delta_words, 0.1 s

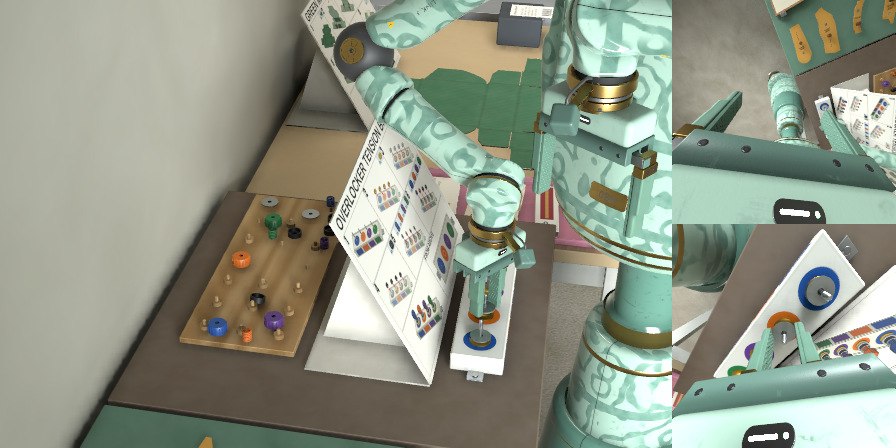R 227 1026 1410, 0 100 0, -76 0 -65, 30. L 264 613 1025, 0 100 0, -66 0 75, 110. Base. Camera 1080, 0 53 85, 100 1 0

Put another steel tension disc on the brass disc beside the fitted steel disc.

R down 5 away 1 close 10 L right 0 B500500500
